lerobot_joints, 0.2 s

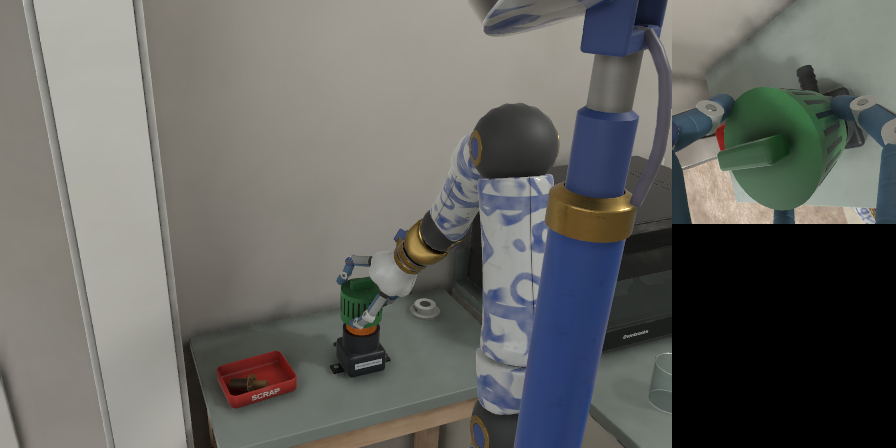R joints 22 10 -9 128 68 31 76, 506 -129 1005, 61 17 -78, -74 -22 -63, 85, tips 0 -52 146, 43 25 147, -42 24 147. Torso joints 527. Base. Camera -265 539 1622, 72 -57 -41, -62 -79 0
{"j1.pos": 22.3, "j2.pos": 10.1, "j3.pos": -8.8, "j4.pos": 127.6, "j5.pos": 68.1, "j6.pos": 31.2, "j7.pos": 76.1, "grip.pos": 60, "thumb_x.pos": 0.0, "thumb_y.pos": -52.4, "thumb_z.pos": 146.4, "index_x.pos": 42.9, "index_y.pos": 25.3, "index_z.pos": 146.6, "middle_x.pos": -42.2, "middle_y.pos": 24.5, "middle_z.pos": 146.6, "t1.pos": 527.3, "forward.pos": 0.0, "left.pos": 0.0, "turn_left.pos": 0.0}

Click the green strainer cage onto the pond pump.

{"j1.pos": 22.8, "j2.pos": 11.9, "j3.pos": -8.2, "j4.pos": 128.5, "j5.pos": 72.2, "j6.pos": 30.2, "j7.pos": 71.4, "grip.pos": 49, "thumb_x.pos": 0.0, "thumb_y.pos": -42.6, "thumb_z.pos": 146.0, "index_x.pos": 27.2, "index_y.pos": 17.7, "index_z.pos": 144.6, "middle_x.pos": -27.3, "middle_y.pos": 16.2, "middle_z.pos": 143.6, "t1.pos": 527.3, "forward.pos": -0.1, "left.pos": -0.1, "turn_left.pos": 0.0}
